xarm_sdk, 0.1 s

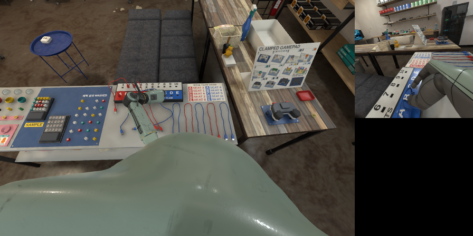R 656 275 82, 65 17 -74, 25 -97 1, 10, tips 16 34 149, 21 75 150, 8 52 89, -13 49 80. Base. Camera 93 15 861, 45 10 -88, 23 -97 0
arm.set_servo_cartesian([656.3, 275.3, 81.5, 179.6, -42.1, 14.9])
arm.set_gripper_position(77)
arm.move_thumb(16.0, 34.3, 148.9)
arm.move_index(20.7, 75.3, 150.2)
arm.move_middle(8.2, 52.4, 89.5)
arm.move_ring(-13.4, 48.6, 79.9)
base.move(0.0, 0.0, 0.0)

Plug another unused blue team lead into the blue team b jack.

arm.set_servo_cartesian([656.2, 275.7, 81.5, 179.7, -42.2, 14.9])
arm.set_gripper_position(66)
arm.move_thumb(20.0, 35.3, 148.9)
arm.move_index(20.7, 74.8, 150.1)
arm.move_middle(8.1, 52.4, 88.8)
arm.move_ring(-13.4, 48.6, 80.0)
